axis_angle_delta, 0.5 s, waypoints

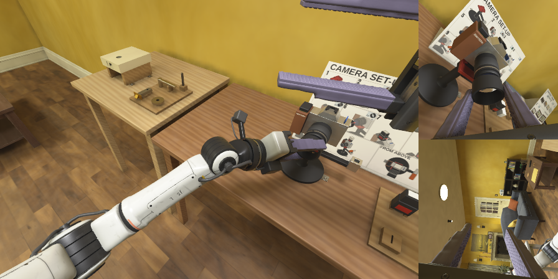R 378 -79 482, 18 98 6, -7 7 -99, 66. L 515 -228 185, 38 -88 -29, -29 -41 87, 58. Base. Head 3 44. Camera 152 5 556, 72 4 -69, 6 -100 0

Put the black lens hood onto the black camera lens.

right position: 0.0 0.0 0.0
left position: 1.9 -1.4 0.1; rotation: 0.52 0.53 0.67 0.7; gripper: 4.8
base: 0.0 0.0 0.0
head: -0.1 0.0
